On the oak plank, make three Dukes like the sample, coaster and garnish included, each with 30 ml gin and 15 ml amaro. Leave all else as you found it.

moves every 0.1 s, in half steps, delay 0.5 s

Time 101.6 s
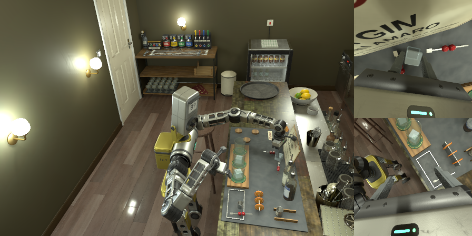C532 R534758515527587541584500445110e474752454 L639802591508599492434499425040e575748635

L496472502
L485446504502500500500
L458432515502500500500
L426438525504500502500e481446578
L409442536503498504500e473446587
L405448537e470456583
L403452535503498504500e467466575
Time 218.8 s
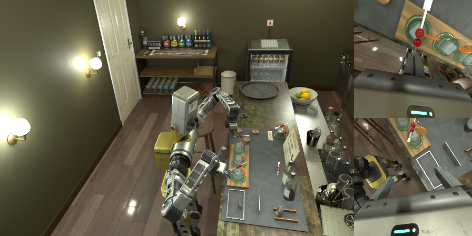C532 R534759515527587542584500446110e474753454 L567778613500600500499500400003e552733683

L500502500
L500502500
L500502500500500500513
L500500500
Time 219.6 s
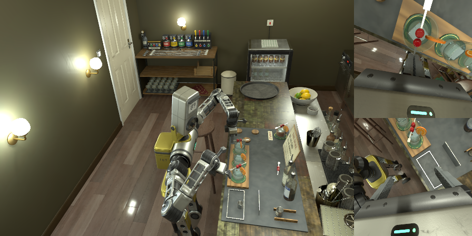C532 R534759515527587542584500446110e474753454 L566785613501600500499500400003e553736684

L502472500
L506446497500498500500
L524438487498486500500
L545448475498474500515
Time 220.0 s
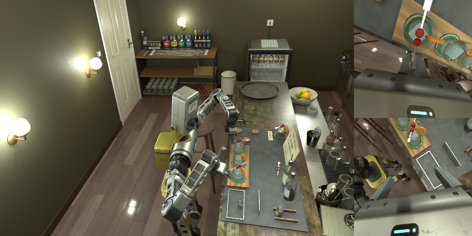C532 R534759515527587542584500446110e474753454 L566785613500600500499500400016e553736684

L562476469496468498500e516478464
L567504466496464498529e518486466
L569520466496462498500
L569526464496462498515
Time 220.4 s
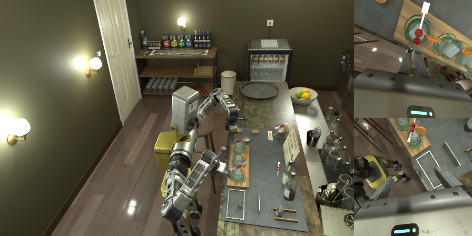C532 R534759515527587542584500446110e474753454 L567779613501600500500500400016e553734683

L571526464497464496500
L571526464497464496500
L569526464497464496500
L569526466497462496500
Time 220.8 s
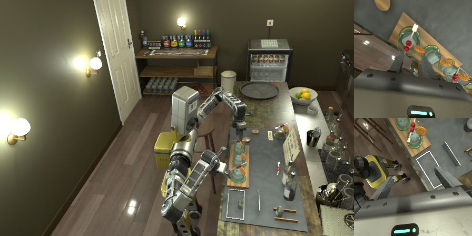C532 R534759515527587542584500446110e474752454 L579773607502600498522498402046e556730676

L571524466497462496500e520504452
L569524466494464497500e520506448
L569524464494464497500e521510446
L569526464497464496500
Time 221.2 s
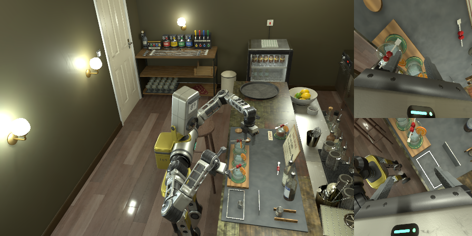C532 R534759515527587542584500446110e474753454 L594779599504600497548495412061e562731667

L571526464497464496500
L569526466497464496500
L564524467496464498500
L558520471496468498500
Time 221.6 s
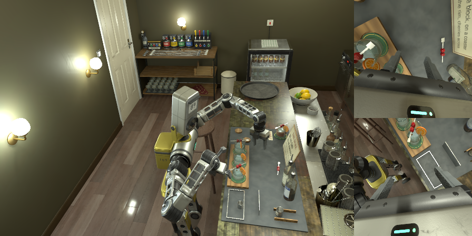C532 R534759515527587542584500446110e474753454 L609784592507600495570492429061e567732656

L541514479496478498500
L525508489498488498500
L513504495500494498500
L506502497
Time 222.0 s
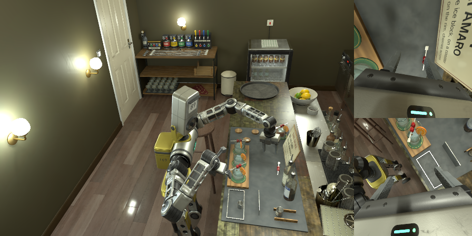C532 R534759515527587542584500446110e474752454 L624790584511599495586488451061e572737642

hold
hold
hold
L504522500498502500470
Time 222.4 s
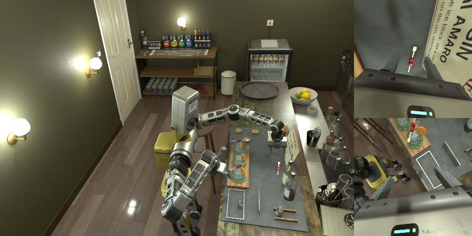C532 R534759515527587542584500446110e474752454 L633793580512599495593487467061e573741631

L506546499498506500500
L506560499500506500500e504522500
L506554497
L504540497
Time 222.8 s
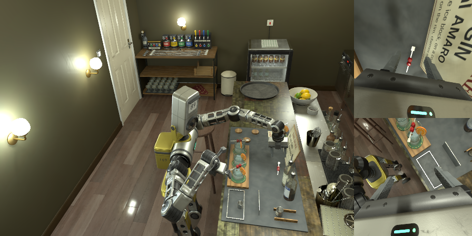C532 R534759515527587542584500446110e474752454 L634793579513599496594486468061e573742630

L504526498
L502514500
L502506500
hold
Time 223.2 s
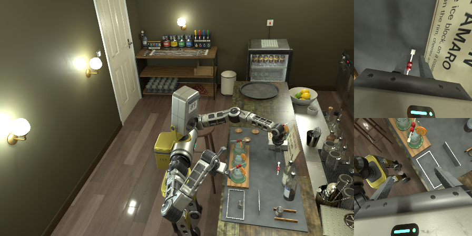C532 R534759515527587542584500446110e474753454 L635801579513599495593486465031e574745631

hold
L500500498500500500487
hold
hold
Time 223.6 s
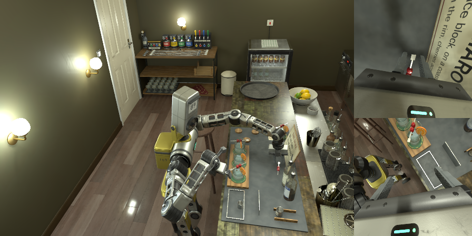C532 R534759515527587542584500446110e474753454 L636808579513599495593486465031e575749630

hold
hold
hold
L500500500500500500493
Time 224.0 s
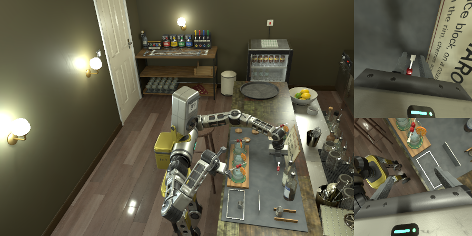C532 R534759515527587542584500446110e474753454 L636808579513599495593486465027e575749629

hold
hold
L500500502500500500496
hold
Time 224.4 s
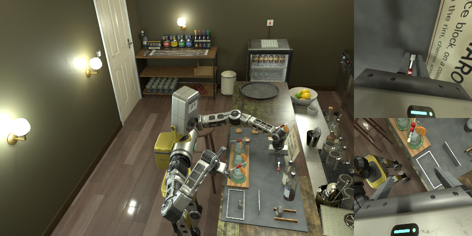C532 R534759515527587542584500446110e474753454 L636808579513599495593486465018e575749629

L500500500500500500496
hold
hold
hold
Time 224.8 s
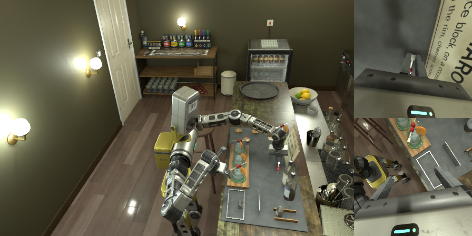C532 R534759515527587542584500446110e474753454 L636808579513599495593486465012e575749629

L498476502
L490450503500504500500
L467432506500514500500
L440432511500522500500
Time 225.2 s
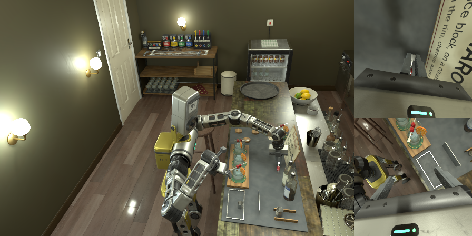C532 R534759515527587542584500446110e474753454 L636808579513599495593486465011e575749629

L423436517500528500500e483446573
L415444518500534502500e480452570
L413448518500536502500e478460564
L413448518500534502500
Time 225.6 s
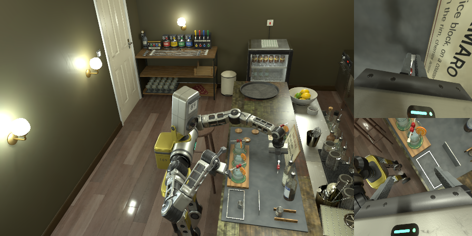C532 R534759515527587542584500446110e474753454 L635803579513599495592486464011e574746631

L411446518502534502500
L411446518502534500500
L411446518500536500500
L413452518500534502500e473478541
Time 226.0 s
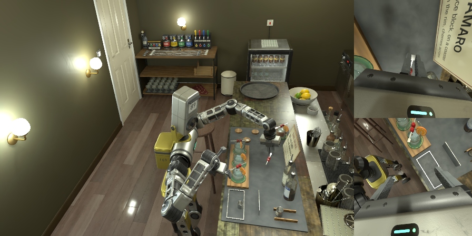C532 R534759515527587542584500446110e474752454 L620789582512599492583485446011e571736645

L428478516500528502500
L446504512502520502500
L471518505502512502500
L492518501
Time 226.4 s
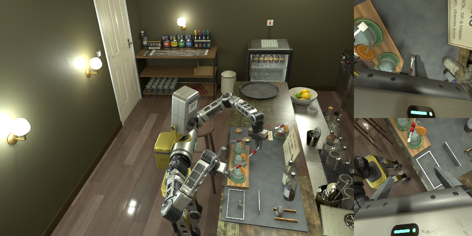C532 R534759515527587542584500446110e474752454 L602778586510599490567486427011e566729656

L500512500
L500506500
hold
hold
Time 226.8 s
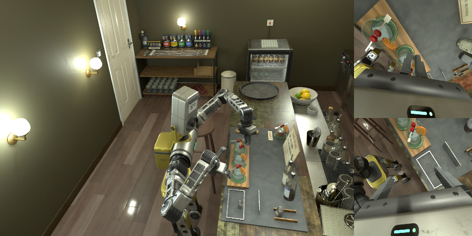C532 R534759515527587542584500446110e474753454 L586773589508599488551486415011e562727664

hold
L498516498
L495530495498500502500
L496534498
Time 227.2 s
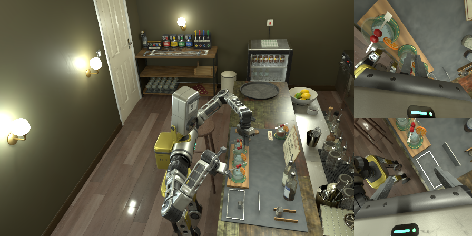C532 R534759515527587542584500446110e474753454 L585775589507599488549486414011e562728665

L500530500
L500522500
L500514500
L500508500
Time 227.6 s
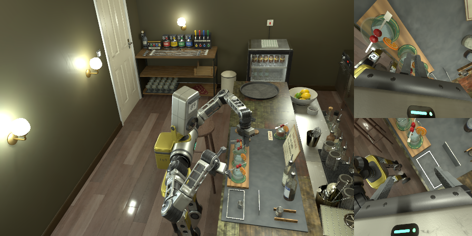C532 R534759515527587542584500446110e474753454 L585777589507599488549486414011e562729665

hold
hold
L500500500500500500515
hold
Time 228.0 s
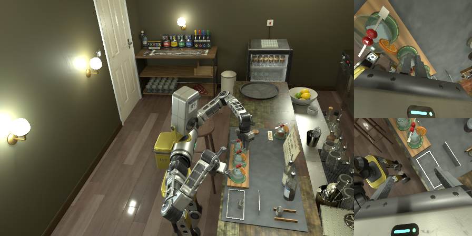C532 R534759515527587542584500446110e474753454 L584783588506599487549486414011e563731665

hold
hold
hold
hold
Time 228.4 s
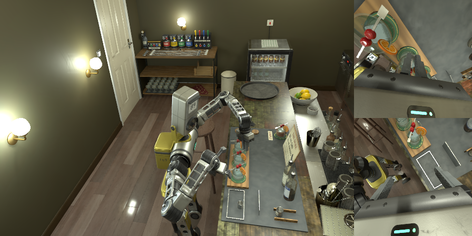C532 R534759515527587542584500446110e474753454 L584784588506599487549486414011e564732665

L500474502500502498500
L501450508500504498500e488478503
L502444532502514496500e479482522
L503456559505526495528e475496541
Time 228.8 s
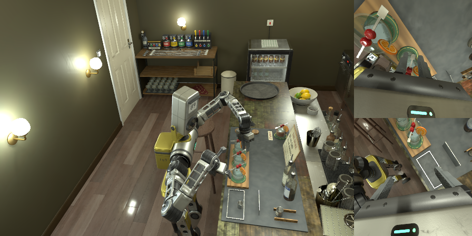C532 R534759515527587542584500446110e474753454 L584784588506599487549486414026e564732665

L503470573505534495500e473510555
L503482577505536493540e473516557
L503488577505536493528e471520557
L503486577505534493536
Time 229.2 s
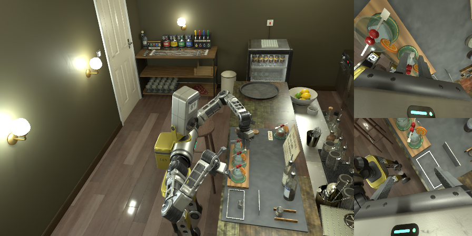C532 R534759515527587542584500446110e474752454 L584779589507599487548485413026e562730666

L503486577505534493500
L505488577505536493500
L505488577507536493500
L503486577507536493500
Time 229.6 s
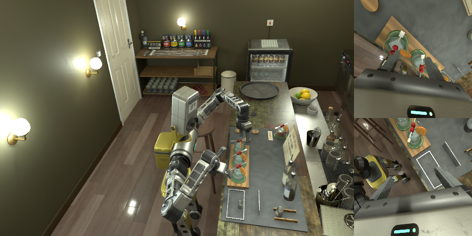C532 R534758515527587542584500446110e474752454 L585772603509599488527487405074e557731676

L503486575505536493500
L505486575505534493500
L505488577505534493500
L503488575505534493500
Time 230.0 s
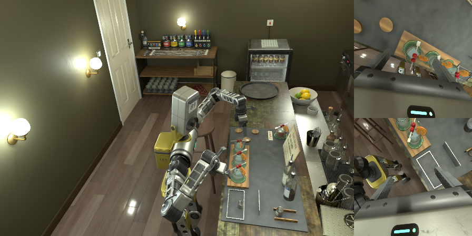C532 R534759515527587542584500446110e474752454 L586769620512599489500489401110e549736688

L502488571505534493500
L503488561505530493500
L503492543505520495500
L503496527502512498500
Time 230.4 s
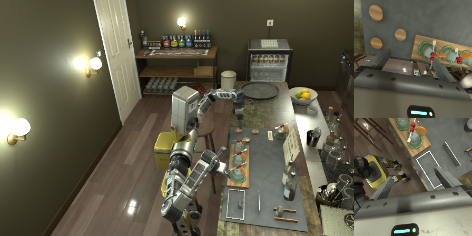C532 R534759515527587542584500446110e474752454 L586766636514598489474493404110e542742696

L503498512502506498500
L501500506
hold
hold
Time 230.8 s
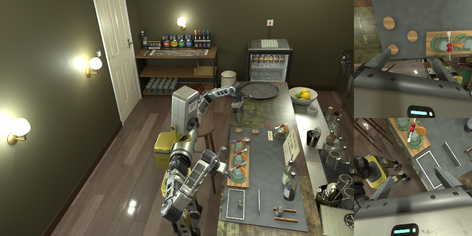C532 R534759515527587542584500446110e474752454 L587763651517598488451498413110e535748702

hold
hold
hold
hold
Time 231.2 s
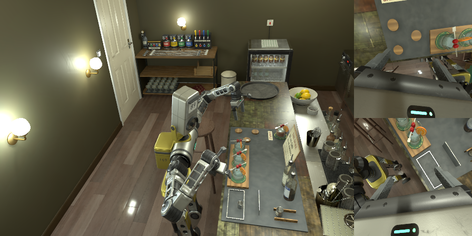C532 R534759515527587542584500446110e474752454 L587763655518598489446500416110e534749703

hold
hold
hold
hold
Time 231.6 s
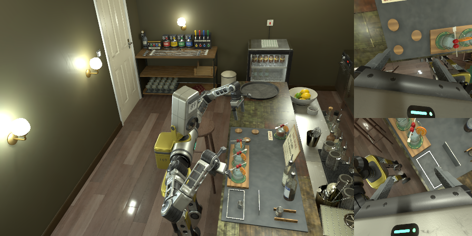C532 R534759515527587542584500446110e474752454 L587763655518598489446500416110e534749703

hold
hold
hold
hold
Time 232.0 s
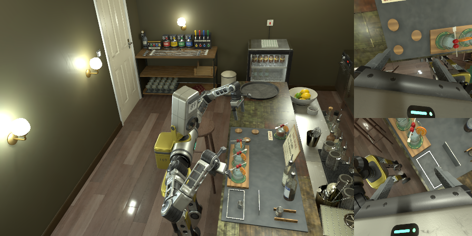C532 R534759515527587542584500446110e474752454 L587763655518598489446500416110e534749703

hold
hold
hold
hold
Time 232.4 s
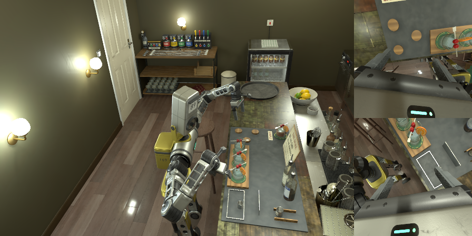C532 R534759515527587542584500446110e474752454 L587763655518598489446500416110e534749703

hold
hold
hold
hold
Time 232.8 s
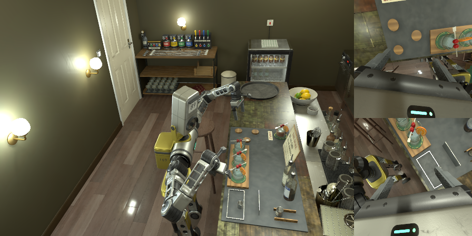C532 R534759515527587542584500446110e474752454 L587763655518598489446500416110e534749703

done
